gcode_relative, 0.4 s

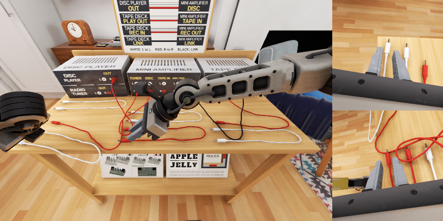R 366 98 42, -3 74 -67, 100 4 0, 21. L 356 440 40, 16 72 -67, 98 -22 -1, 21. Base. Head -1 41. Camera 124 -1 345, 75 -1 -66, -2 -100 0

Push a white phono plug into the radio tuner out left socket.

T1 G91 G1 X-0.9 Y18.2 Z-25.5 A0.0 B0.0 C-0.9 S20.6
T2 G91 G1 X4.7 Y17.0 Z-26.4
